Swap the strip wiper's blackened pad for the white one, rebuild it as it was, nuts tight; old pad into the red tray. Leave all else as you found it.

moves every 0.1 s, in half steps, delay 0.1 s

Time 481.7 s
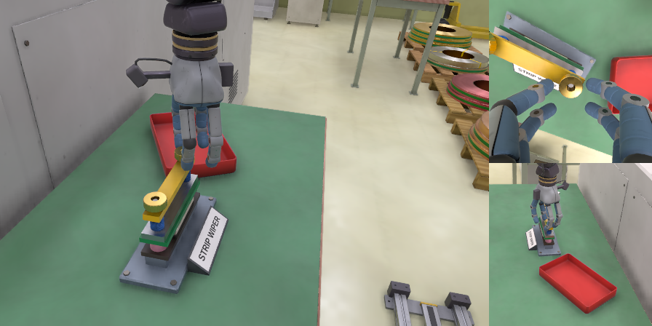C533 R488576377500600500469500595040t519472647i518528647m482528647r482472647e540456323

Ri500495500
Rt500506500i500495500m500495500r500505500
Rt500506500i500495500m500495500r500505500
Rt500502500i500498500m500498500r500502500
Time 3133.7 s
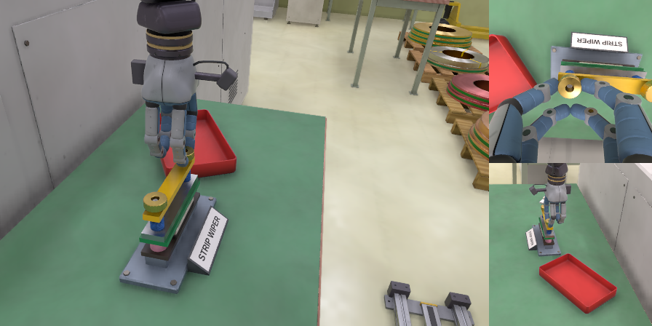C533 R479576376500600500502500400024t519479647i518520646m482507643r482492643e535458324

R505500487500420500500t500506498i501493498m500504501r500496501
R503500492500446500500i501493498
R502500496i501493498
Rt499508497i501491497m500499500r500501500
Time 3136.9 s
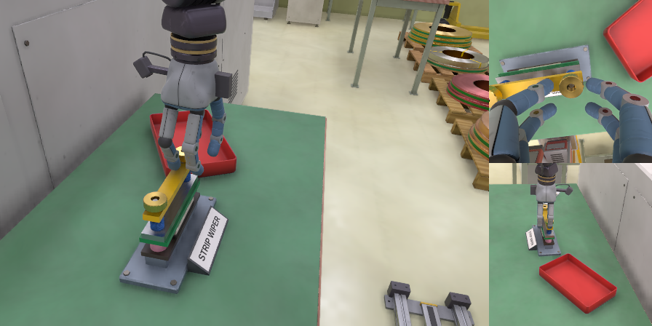C533 R487576374500600500550500587041t518471647i518528647m482528647r482472646e540455321

R486500487498616500500
R485502490498616500500
R485500494500616500500
R484500498500616500500
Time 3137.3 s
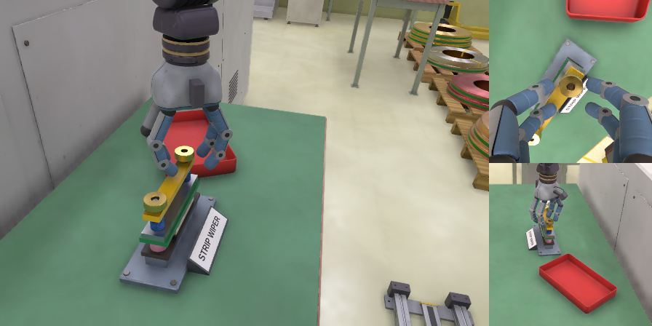C533 R484576371500600500597500523041t518471647i518528647m482528647r482472646e539455321

R482500500498616500500
R482500504498616500500
R486500504500592500500
R492500503500548500500
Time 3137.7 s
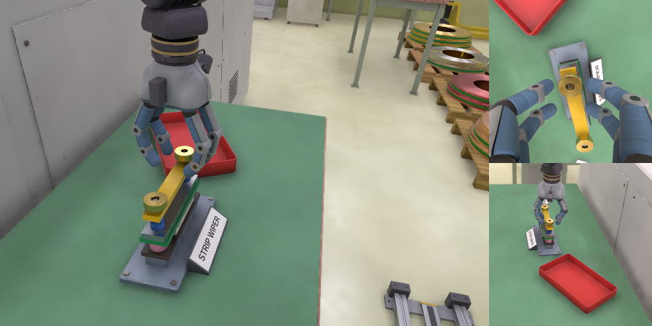C533 R481576372500600500586500450041t518471647i518528647m482528647r482472646e537456321

hold
hold
hold
Rt500504499i500496499m500497500r500503500
Rt500506499i500494499m500495500r500506500
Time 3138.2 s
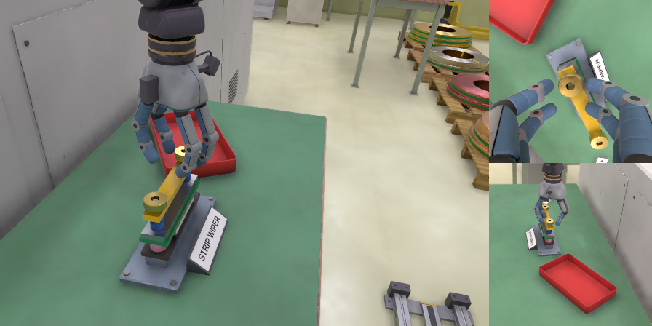C533 R481576372500600500583500445040t518472647i518528647m482528647r482473646e537456322

Rt500505500i500495500r500509500
Rt500504500i500496500m500495500r500504500
Rt500504500i500496500m500495500r500504500
Rt500505500i500495500m500495500r500503500
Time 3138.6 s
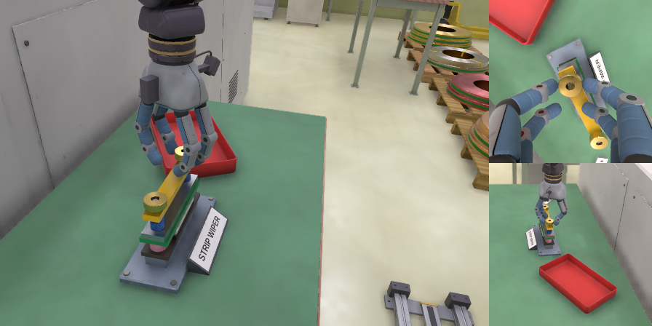C533 R481576372500600500583500445028t518478646i518522646m482522647r482479646e537456322

Rt500502499i500496499m500496499r500504499
Rt500506498i500490497m500492497r500509497
Rt500510496i500484494m500487495r500514495
Ri500484494m500488495
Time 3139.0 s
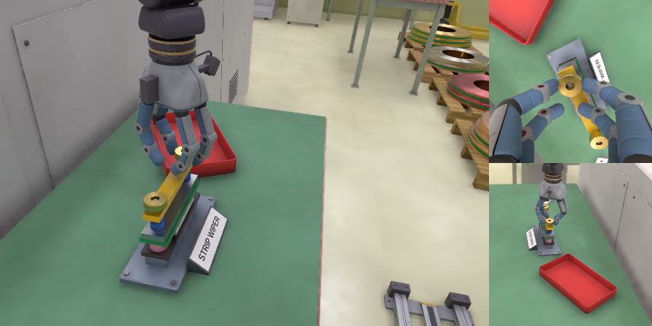C533 R481576372500600500583500445026t518479646i518521646m482516645r482485645e537456322

R502500500500496500500t500512496i500482494m500490497r500510497
R502500500500486500500
R504498498500470500500m500497499
R508498497500450500500
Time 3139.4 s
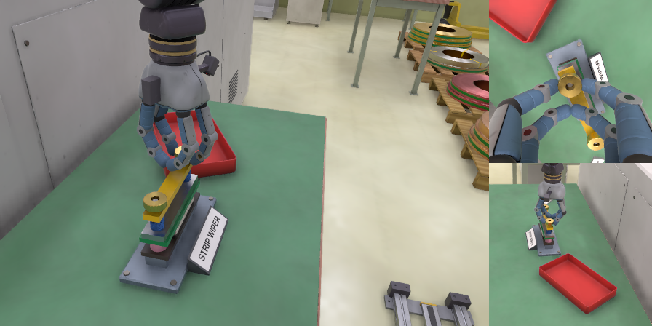C533 R481577372500600500589500454024t519480646i518520646m482507642r482494642e537456321

R512498497502426500500
R514500498502402500500t499511497i500485495m500498499r500502499
R516500500502386500500t499510497m500499500
R517500504500382500500i500485495r500501500
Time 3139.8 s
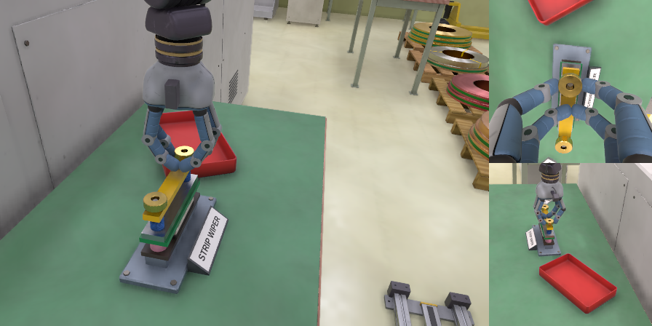C533 R484576371500600500599500514024t519480646i518520647m482507642r482494642e539455321

R517500506500382500500t500508497i500487495m500501500r500499500
R513500511500380500500t500507498i500488496m500502501r500498501
R512500515502380502500t500506498i500489497m500503501r500497501
R508500517502380502500i500490497m500503501r500497501
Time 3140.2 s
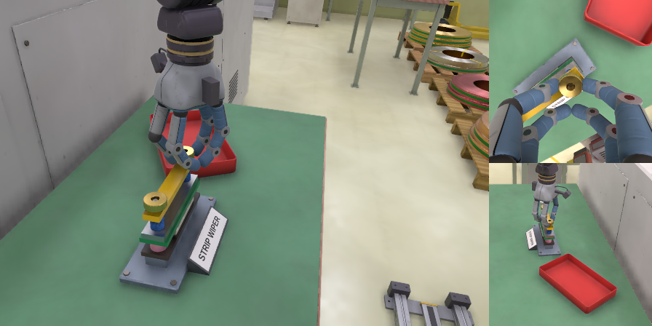C533 R487576373500600500557500582025t519480646i518521647m482509643r482492643e540455321

R506500515500382500500
R502500518500382500500
R500498516502380500500t499507498i501487496m500498500r500502500
R498498516502380500500t499509497i501486495m500496499r500503499
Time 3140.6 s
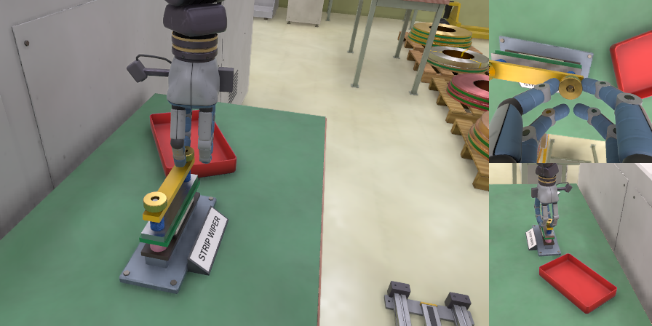C533 R488576376500600500488500599025t519480646i518521647m482511644r482490644e540455323

R490500515502380500500t499508497m500497499
R489500513500382500500i501487495
R487500512500382500500t499506498i501490497m500503501r500498501
R485500508502382500500i501490497
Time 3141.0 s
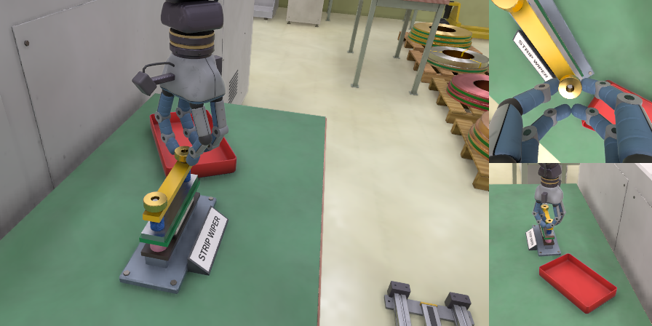C533 R485576379500600500413500550024t519480646i518520646m482509643r482493643e538457325

R485500506502380500500t499507498i501490497m500502501
R482500500500380500500i501489497m500499500r500500499
R482500498500380500500t500508497i501488496m500498499r500501499
R483500496502382502500i501489496
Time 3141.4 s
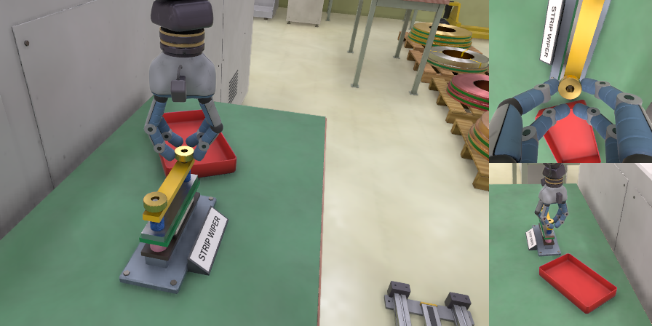C533 R482576380500600500405500469025t519480647i518520646m482510644r482492643e536458326

R485500492502382502500i501489496
R485498490502382502500i501489497r500501500
R488500483500380500500t499509497i501488496
R492498483502380500500t499511496i501485495m500496498r500504498
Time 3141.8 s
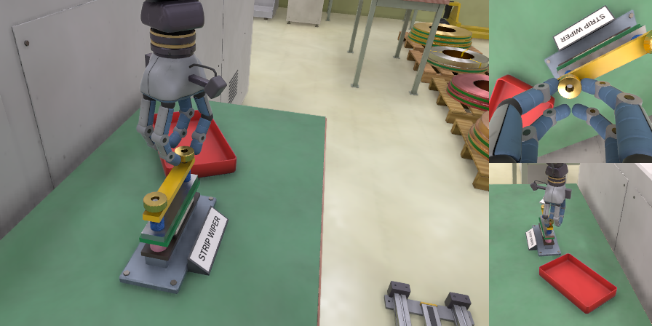C533 R480576378500600500449500414024t520479646i518519646m482509643r482492643e535458325

R496500482502382500500t499513496i502485495r500504498
R502500482500382500500t499512496i502485495
R498500484500394500500i502486495
R503500488500414500500t499511496i502486495r500502499
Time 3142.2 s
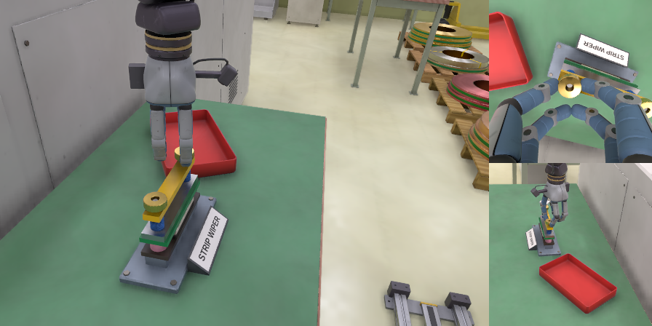C533 R479576374500600500535500407024t519479646i518520646m482507642r482494642e535457323

R503500492500444502500i502486495m500499500r500501500
R504500496500474500500t499510496i502486495
R502500498500492500500t499510497i502487496
R500500500i502487496m500499500r500501500
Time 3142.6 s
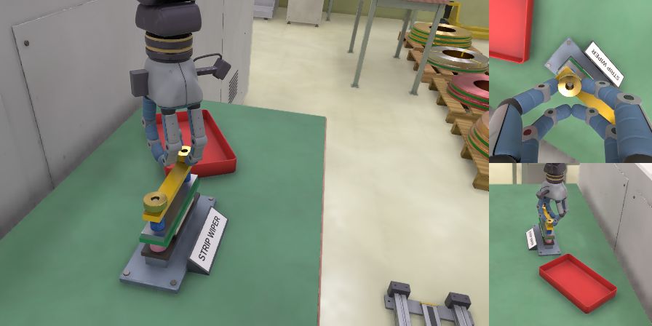C533 R480576373500600500558500418024t519479646i518519646m482508642r482494642e536457322

Ri502488496
Ri502488496
R500500500500504500500t500505499i501494499m500499500r500501500
R500500500500508500500t500499500i500499500m500500499r500500499
R498500502500520500500i500501500m500501500r500499500
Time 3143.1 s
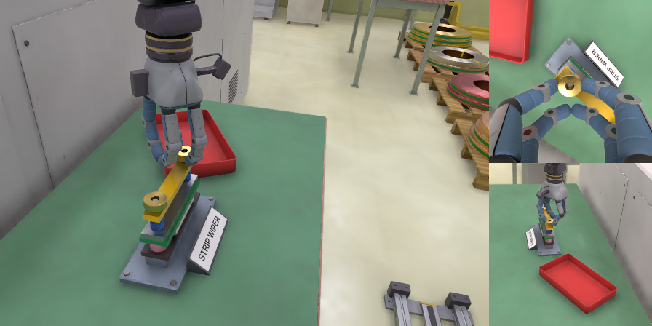C533 R480576373500600500557500418024t519479647i518520646m482508643r482493643e536457322

R496500504500534500500
R497500508500558500500t500500499i500501499m500502500r500498500
R497500512500584500500t500499499i500501499r500498500
R498500516498604500500t500495500i500505500m500506501r500494501
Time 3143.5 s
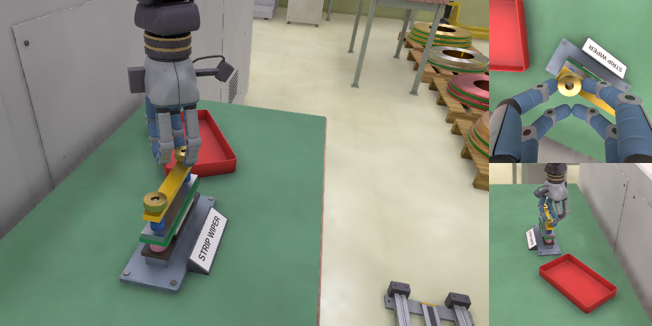C533 R479576374500600500529500404029t519477647i518521646m482509643r482492642e536457323

R500500516498610500500t500492500i500508501m500514503r500485503
R504500516498610500500t500494500i500506500m500515503r500484503
R508502515500610498500t500498500i500503500m500513503r500486503
R510502515500612498500t500502500
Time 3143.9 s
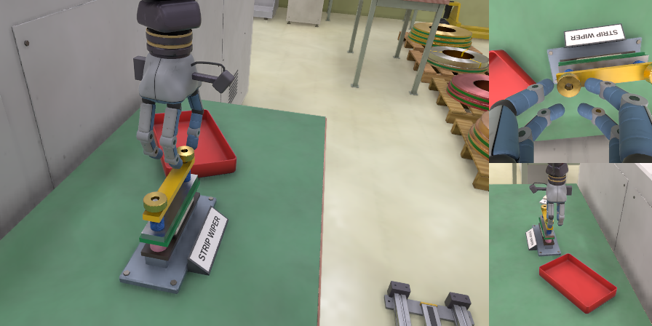C533 R479576378500600500455500411042t519470646i518528646m482522645r482479645e535458325

R512500513500612500500t500502500m500504501r500495501
R515498508498612500500
R517500506498610500500
R516502502500610500500m500501500
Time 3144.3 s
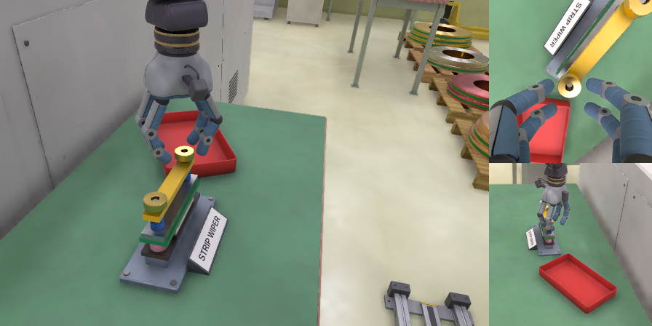C533 R481576380500600500408500460040t519472646i518528646m482527646r482473646e536458326

R516500500500612500500
R516500496498612500500
R515500494498612500500
R515500490500610500500
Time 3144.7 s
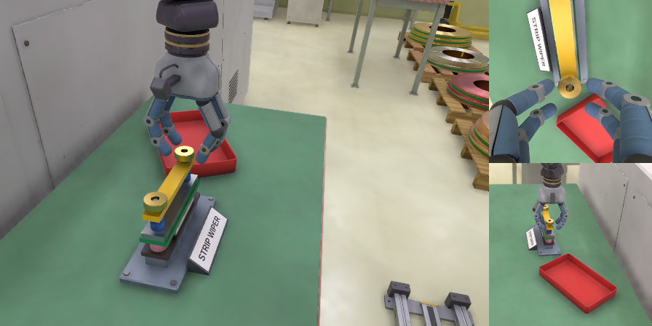C533 R485576380500600500407500536040t519472646i518528646m482528647r482472646e538457325

R513500488500610500500
R507500489500588500500
R503500494498546498500
hold
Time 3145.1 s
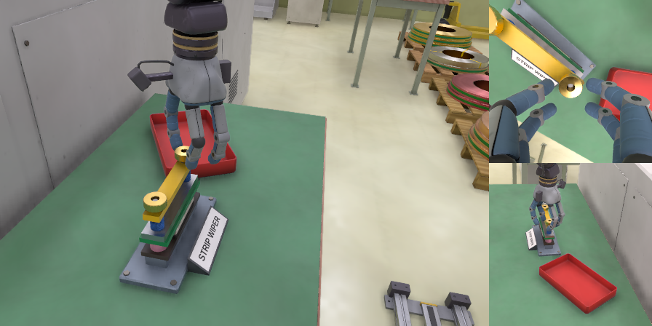C533 R487576378500600501458499591040t519472646i518528646m482528647r482472646e540456324

R500500500500502500500
hold
hold
hold
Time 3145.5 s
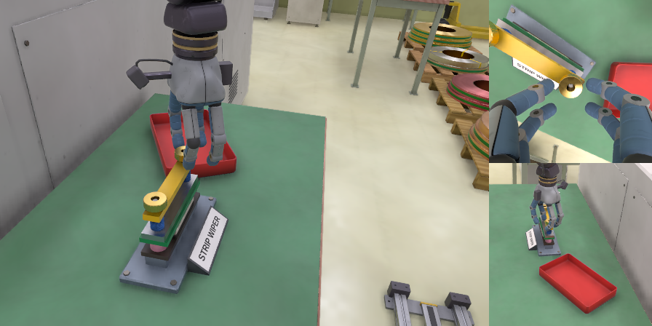C533 R487576377500600500460500592040t519472646i518528646m482528647r482472646e540456324

Rt500503500i500497500m500497500r500503500
Rt500507500i500494500m500495500r500505500
Ri500491500
Ri500496500m500495500r500505500
Rt500504500i500496500m500495500r500505500
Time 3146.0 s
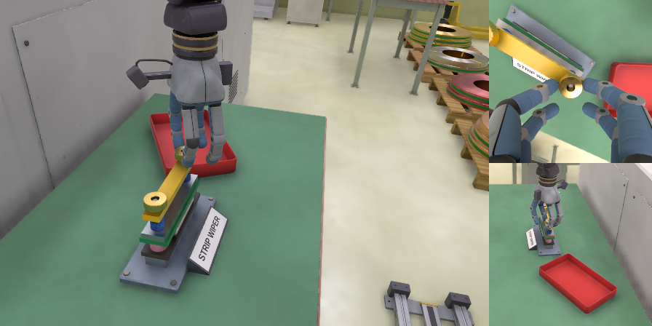C533 R487576378500600500460500592028t519478646i518522647m482523646r482477646e540456324

Rt499500500i500501500m500495500r500505500
Rt500502499i500495499m500497499r500503499
Rt500506498i500489497m500492497r500508497
Rt500511496i500482494m500487495r500513495
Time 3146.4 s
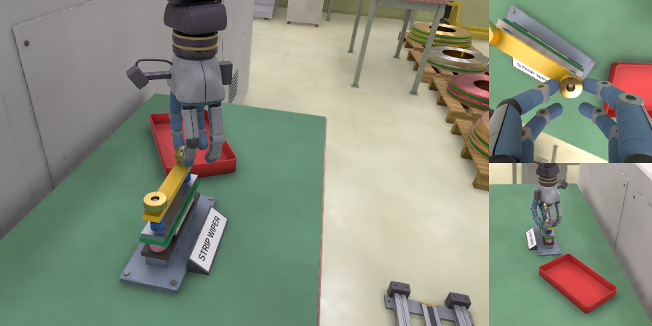C533 R487576377500600500460500592027t518479646i518522647m482518646r482481646e540456324

Rt500511496m500488495r500512495
R500500502500494500500t500512496i500482494m500491497r500509497
R500500502500486500500
R498500504500468500500
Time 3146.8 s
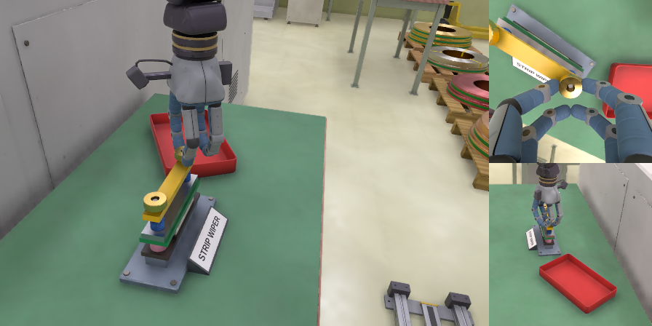C533 R487576378500600500456500590024t519480646i518520646m482507642r482493642e540456324

R497500506500450500500
R493500509500426500500
R489500509500404500500
R485500508502390500500
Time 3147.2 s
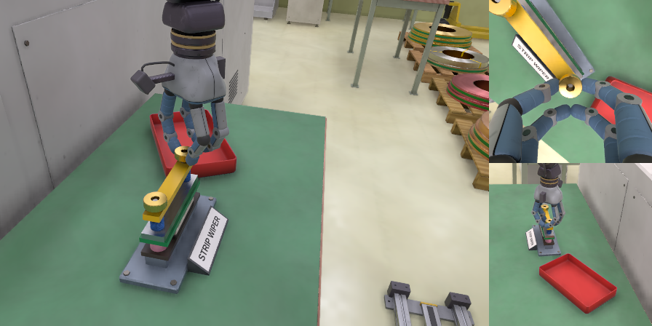C533 R486576379500600500419500559024t519481646i518520647m482507642r482493642e539457325

R485498508502386500500t499510497i500484494m500499500r500501500
R485498506502386500500i500485495
R482500504500386502500i500486495m500501500r500499500
R482500500500384502500t499509497i500487495m500501500r500499500
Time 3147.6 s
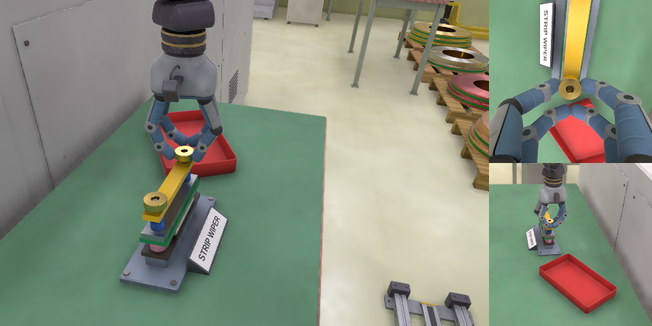C533 R483576379500600500401500484023t520480646i518519646m482507642r482493642e537458326

R484500498502384502500t499509497i500489496m500502501r500498501
R485500492502384500500t499508497m500502501r500498501
R485498490502384502500r500498501
R490500485500384500500
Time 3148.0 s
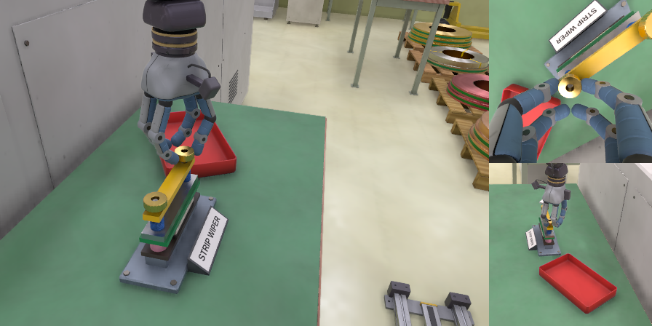C533 R480576379500600500435500424024t519480647i518520646m482509643r482491643e536458325

R492498485502386502500t499510497i501488496m500499500r500501500
R496500482502386500500
R500498482502384500500t499510497i501488497r500501500
R498500484500396500500i501488496m500499499r500501499
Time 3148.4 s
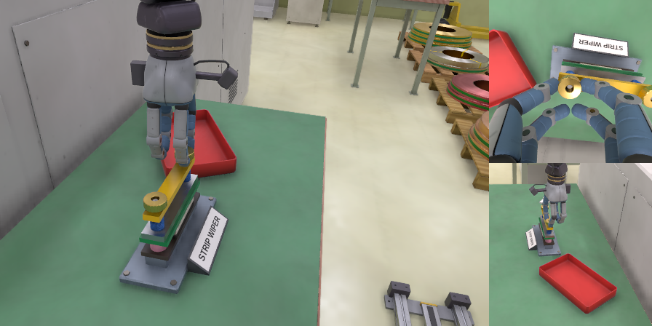C533 R479576375500600500519500402024t519480647i518520646m482508643r482491643e535457323

R505500487500416500500t499508497i501490497m500502500r500498500
R505500491500446500500t499509497i501489496
R504500496500474500500t500507497i501491497m500504501r500496501
R500500498i501492497
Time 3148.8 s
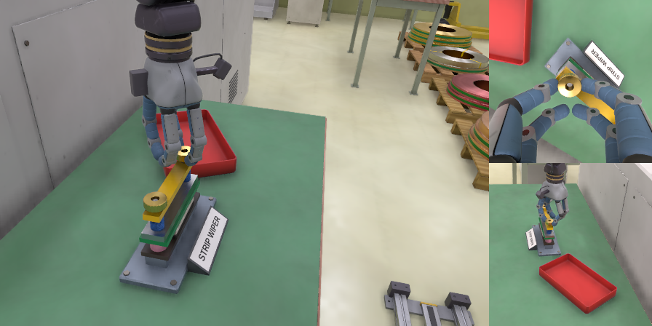C533 R480576373500600500557500418024t519479647i518520646m482510643r482490643e536457322

Rt500510497i501489497m500499500r500501500
Rt499512496i501487496m500496499r500504499
R500498500500502502500t500506498i501493498m500498499r500502499
R500500500500508500500t500499500i500500499m500501500r500499500
R498500502500520500500i500501500m500503501r500497501
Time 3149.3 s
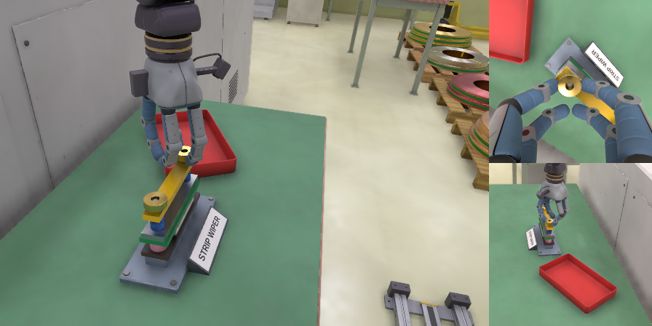C533 R480576373500600500557500418025t519479647i518520646m482509642r482491643e536457322

R496500504500536500500t500499500m500504501r500496501
R497498508500560500500t500499500i500501500
R496500515498588500500i500501500m500503500r500497500
R498500518498606500500t500496500i500505500m500506501r500494501
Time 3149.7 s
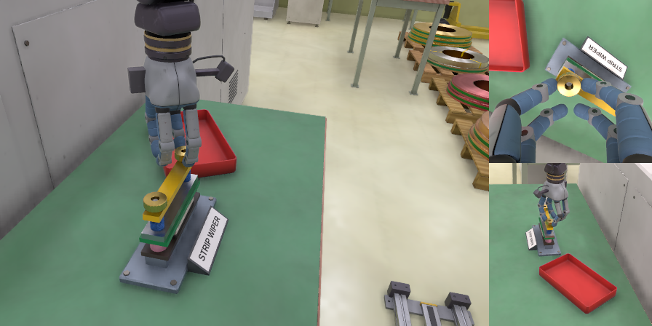C533 R479576374500600500528500404029t519476647i518521646m482512643r482487643e535457323

R502502518498614500500t500494500i500506500m500512502r500488502
R506500515500616498500t499496499m500512502r500488502
R508500515500616498500t499499500i500503500m500510502r500490502
R510500515500616500500
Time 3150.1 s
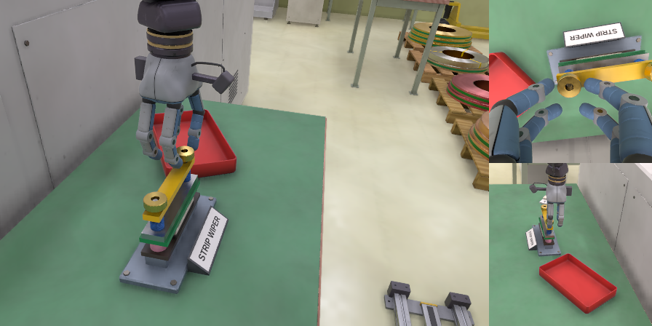C533 R479576378500600500460500408039t519472647i518526646m482522645r482478645e535458325

R514502513500616500500i500501500m500503501r500497501
R515500508498616500500
R517500504498616500500
R518500502500616500500m500501500
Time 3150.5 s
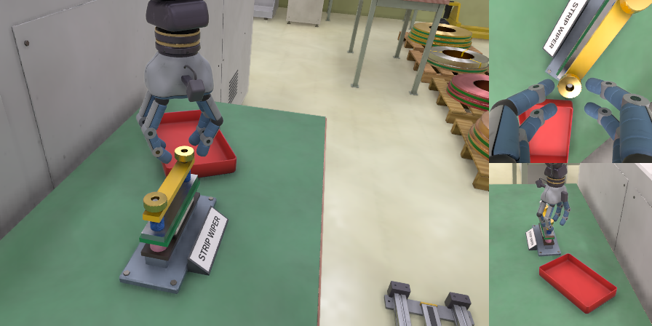C533 R482576380500600500403500476039t518472647i518528646m482527646r482473646e537458326

R518500498500616500500r500499500
R517500494498616500500
R515500490498616500500
R513500488500616500500
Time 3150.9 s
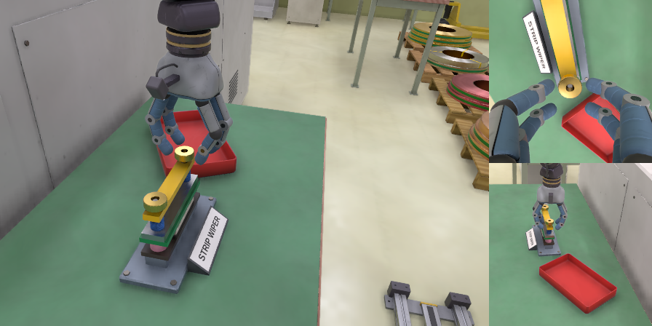C533 R485576380500600500411500545039t518472647i518528646m482528646r482472646e538457325

R509500487500616500500
R508502485498616500500
R504500483498616500500
R500500482498616498500
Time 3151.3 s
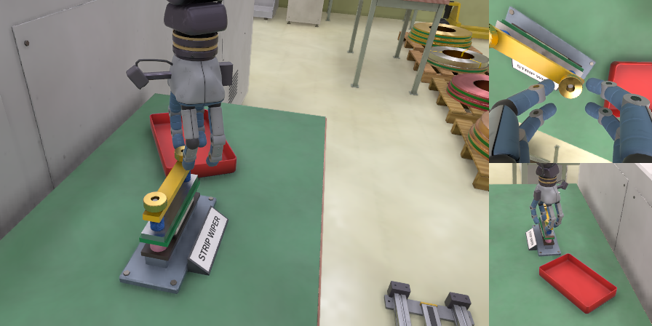C533 R488576377499600500481500598039t518472647i518528646m482528646r482472646e540455323

R496500482498616498500
R494500485498616500500
R492500485500616500500
R488500487500616500500
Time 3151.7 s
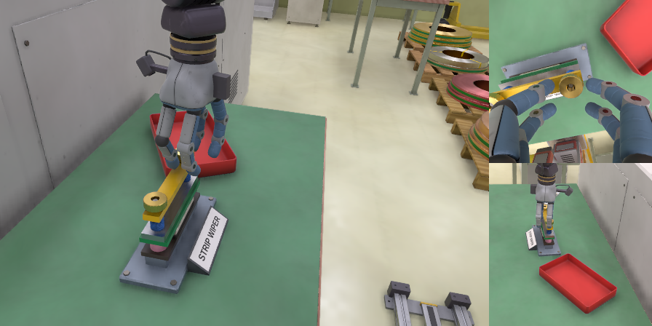C533 R487576373500600500558500581039t518472647i518528646m482528646r482472646e540455321

R485500490500616500500
R483500494498616500500
R481502496498616500500
R482500500498616500500
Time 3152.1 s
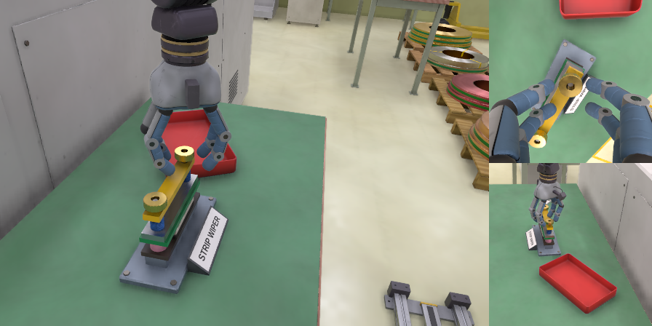C533 R484576371500600500599500513039t518472647i518528646m482528646r482472646e538455321

R482500504500616498500
R487500506500592498500
R492500503500548500500
hold
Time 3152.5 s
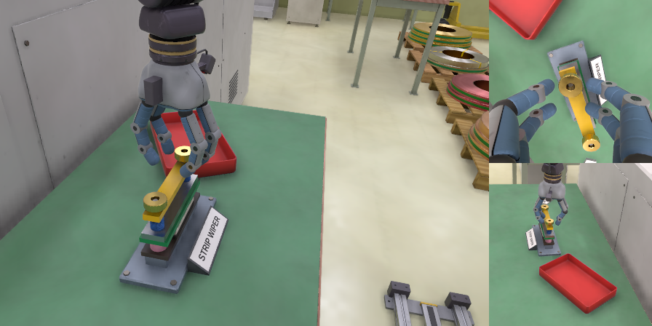C533 R481576372500600500584500446039t518472647i518528646m482528646r482472646e537456322

hold
Rt500502500i500499500m500499500r500501500
Rt500506500i500495500m500495500r500505500
Ri500492500m500492500r500508500
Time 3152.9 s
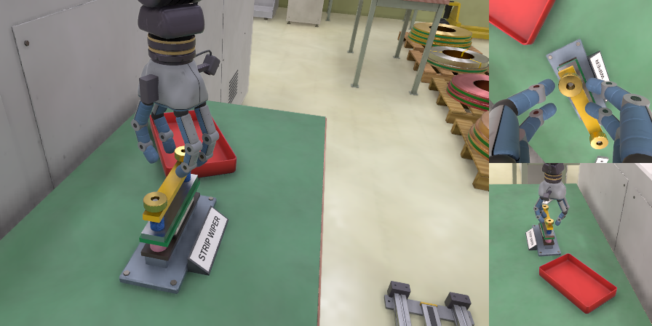C533 R481576372500600500583500445036t518474647i518527646m482527646r482473646e537456321

Rt500506500i500496500m500496500r500505500
Rt500505500i500496500m500495500r500505500
Rt500501500i500499500m500499500r500501500
Rt500505498i500492498m500493498r500507498
Rt500509496i500486495m500488496r500512496
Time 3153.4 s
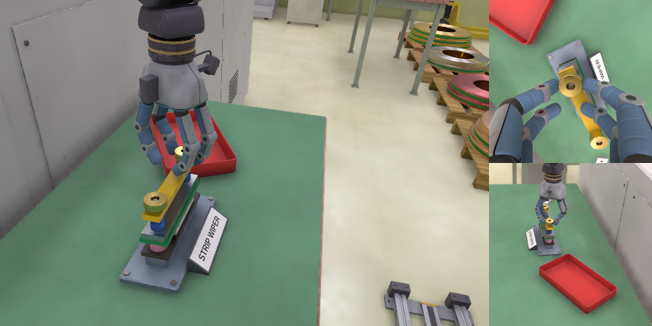C533 R481576372500600500584500445027t518479647i518523647m482521646r482479646e537456321

Rt500512495i500483494m500485494r500515494
R502500500500492500500m500489496r500511496
R504500498500478500500t500512496i500483494m500493498r500507498
R508500497500458500500
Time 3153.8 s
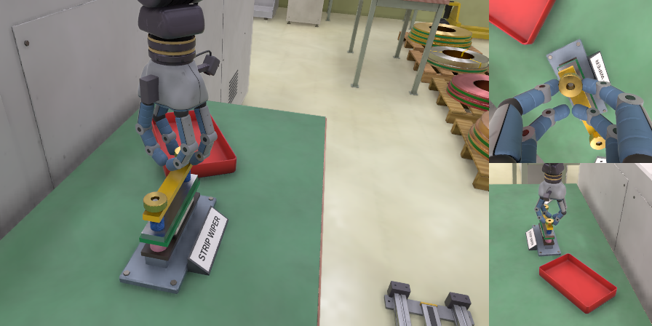C533 R481576372500600500585500447024t518481646i518521646m482508641r482492641e537456322

R510500497500438500500
R514500496500414500500
R516500498502394500500
R516498502502384500500i500485495m500499499r500501499
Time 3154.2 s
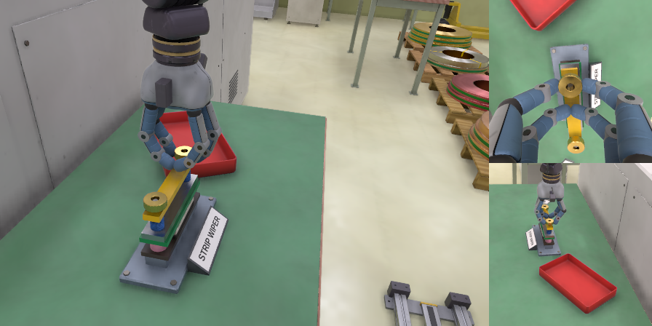C533 R483576371500600500600500494024t519480646i518520646m482507642r482493642e538455321

R517498506500382500500t500511497m500499500
R515498508500382500500t500510497i500486496m500501500r500499500
R513500511500380500500i500486496
R510500515502380502500t499508497i500488496m500502501r500498501
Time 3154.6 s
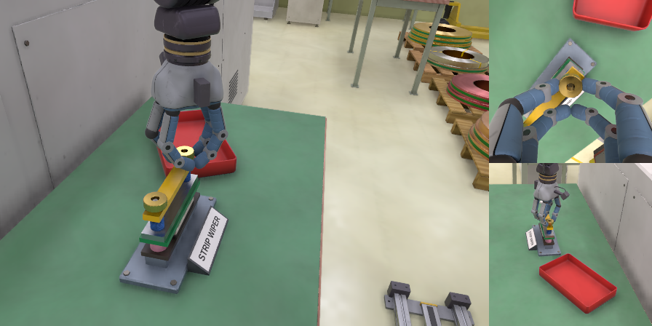C533 R486576372500600500573500569024t519481647i518521646m482507642r482493642e540455321

R508500517502380502500t499507498i501489497m500503502r500497502
R506500517502382500500t499506498i501490497m500504502r500496502
R500500518500382500500i501492498m500504502r500496502
R498500516500380500500t499505498i501492498m500503501r500497501
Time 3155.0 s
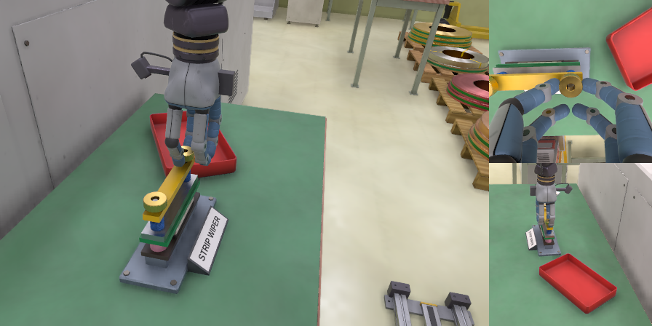C533 R487576376500600500498499600024t519480647i518521646m482510644r482490644e540455323

R496500517502380500500t499504498i501494498m500504501r500496501
R490500515502380500500t499504499i501494499r500496501
R487500514502382500500i501494498
R485500510500382500500t500505499i501493498r500499500
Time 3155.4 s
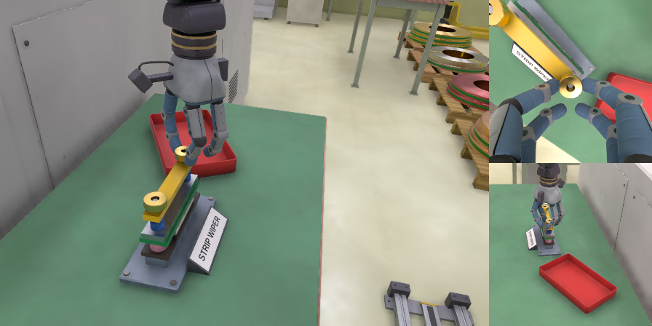C533 R486576379500600500425500566026t519480647i518521647m482514645r482485645e539457325

R483500506502382500500t500507498i501491497m500498499r500502499
R482500502502382500500t500508498i501490497m500496499r500504499
R482500498502380500500t499506498i501493498m500499500r500501500
R482500498500380500500t499507498i502492498m500499500r500501500
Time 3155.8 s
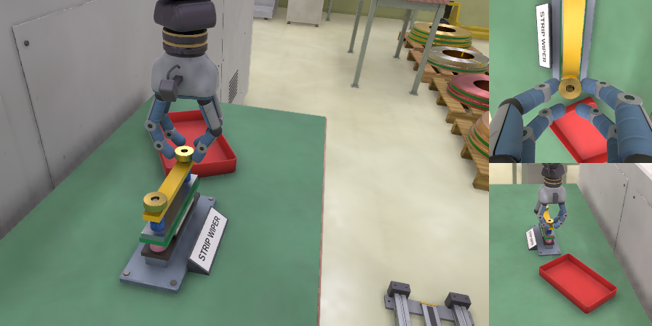C533 R483576380500600500401500490024t519480647i518520646m482513644r482487644e537458325

R483500492500382500500t499506498i502494498m500502500r500498500
R485500490500382502500i502494498m500502500
R486500485502382502500i502494498m500501500r500499500
R490500485502382502500i502494499m500501501
